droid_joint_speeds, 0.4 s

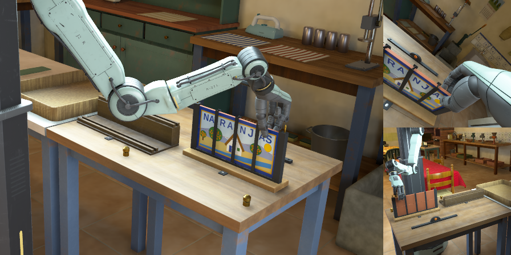R joints 53 28 87 23 -81 -38, 544 -464 172, 4 -7 -100, 97 -22 6, 16, tips 20 38 148, 31 73 150, 10 74 150, -14 51 69. Torso joints 712. Base. Camera -867 -949 718, 83 44 -35, 49 -87 7

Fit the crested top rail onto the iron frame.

[0.00, 0.00, 0.00, 0.00, 0.00, 0.00, 0.79, 0.000, 0.000, 0.000, -0.003, 0.002, 0.000, -0.002, 0.000, 0.000, 0.000, -0.003, 0.017, 0.000, 0.000, 0.000, 0.000]
